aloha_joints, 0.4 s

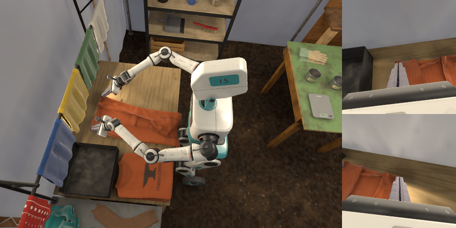R joints 91 31 -112 65 -104 31 44, 749 -210 873, 67 17 -72, 12 -99 -12, 2. L joints 70 8 -67 50 -140 52 42, 765 54 870, 68 -15 -72, -10 -99 11, 3. Torso joints 336. Base. Camera 286 632 2304, -2 -46 -89, -100 -7 6
[1.213, 0.133, -1.175, 0.876, -2.450, 0.915, 0.740, 0.02, 1.580, 0.549, -1.952, 1.135, -1.820, 0.534, 0.767, 0.01, 0.336, 0.000, 0.000, 0.000]

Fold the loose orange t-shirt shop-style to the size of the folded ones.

[1.228, 0.249, -1.153, 1.113, -2.438, 1.033, 0.792, 0.01, 1.662, 0.613, -1.940, 1.292, -1.891, 0.596, 0.864, 0.00, 0.336, 0.000, 0.000, 0.000]
